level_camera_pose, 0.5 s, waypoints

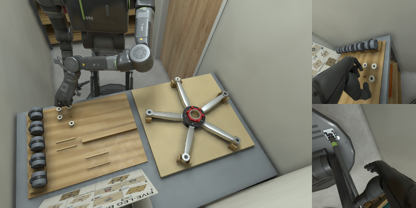R -432 1289 970, 50 54 68, -69 72 -7, 96, tips 15 -12 123, 21 106 124, 4 106 125, -12 107 122, -28 104 102. L -354 878 547, 1 100 0, 51 -1 86, 23, tips 16 -20 107, 17 -73 108, 6 -43 74, -10 -40 66, -22 -39 59. Base. Camera 1776, 9 84 54, 99 -11 0
R392822492550554568431572493096t500500500i500500500m500500500r500500500l500500500 L412719387501600500551499586023t500500500i500500500m500500500r500500500l500500500 B500500500

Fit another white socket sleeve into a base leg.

L411736386500600500551500586023
